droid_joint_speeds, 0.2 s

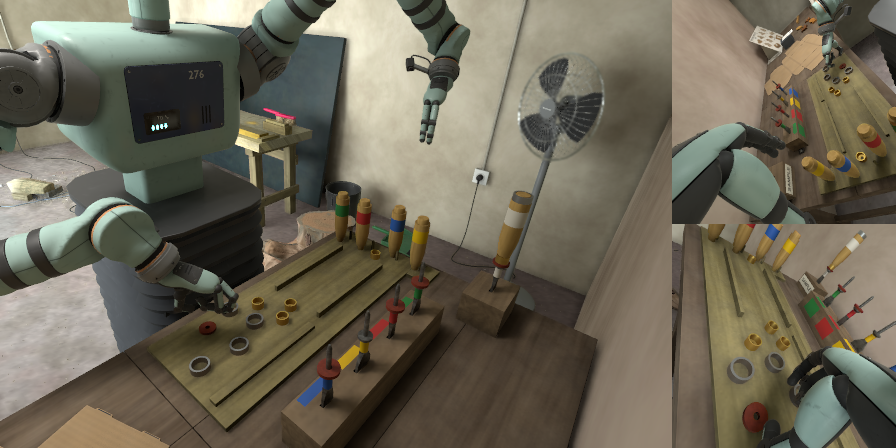R joints 13 49 -38 138 55 -80 47, 315 -128 39, -5 6 -100, 76 65 0, 27, tips 13 13 91, 13 68 92, 5 36 61. L joints 139 30 139 103 38 101 2, 417 383 278, 0 0 -100, -42 91 0, 81, tips 13 10 103, 20 -89 104, 5 -89 105. Torso joints 252. Base. Camera 778 -379 491, -54 69 -48, 77 64 5

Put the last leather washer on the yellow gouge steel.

[-0.20, -0.05, -0.09, -0.16, -0.32, 0.32, -0.26, 0.69, 0.000, 0.000, 0.000, 0.000, -0.010, -0.001, 0.000, 0.000, 0.000, 0.00, 0.00, 0.00, 0.01, 0.00, 0.00, 0.00, 0.00, 0.000, 0.000, 0.000, 0.000, 0.000, 0.000, 0.000, 0.000, 0.000, 0.000, 0.000, 0.000, 0.00]
